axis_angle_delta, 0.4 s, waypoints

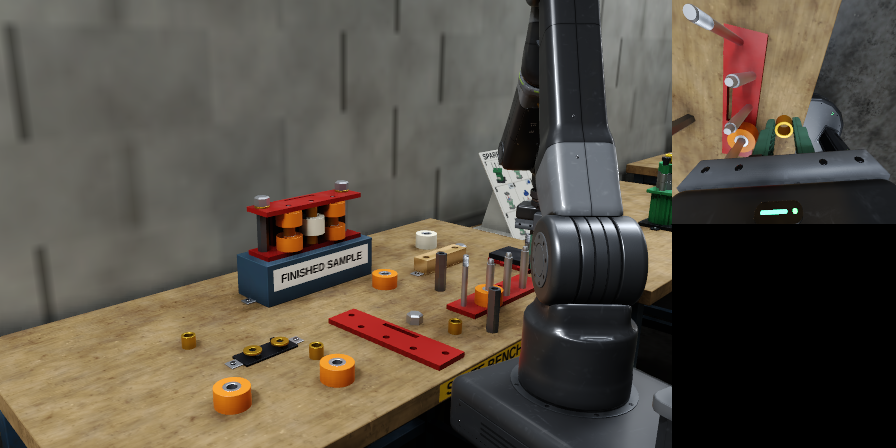R 377 -280 92, 0 0 -100, -87 -50 0, 24. Base. Camera -455 660 504, 84 -47 -26, -49 -87 -1

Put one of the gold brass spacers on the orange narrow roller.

position: 3.7 6.5 4.0; rotation: 0.79 0.61 0.08 0.4; gripper: 0.0
base: 0.0 0.0 0.0
